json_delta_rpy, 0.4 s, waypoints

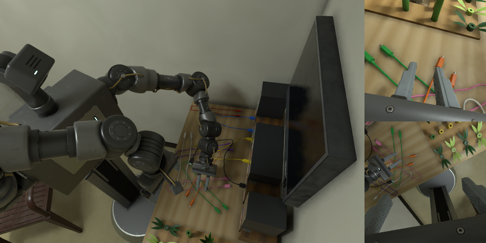R 455 35 467, 0 0 -100, 0 -100 0, 110. L 476 178 83, 23 -73 -64, -95 -30 0, 28. Base. Camera 692 -75 1084, -42 43 -80, 82 55 -13

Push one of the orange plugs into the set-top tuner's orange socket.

{"right": {"position": {"x": 0.4, "y": -0.2, "z": 0.3}}, "left": {"position": {"x": -20.9, "y": -20.1, "z": -17.4}, "rotation": {"roll": 0.4, "pitch": 0.1, "yaw": -15.7}}}
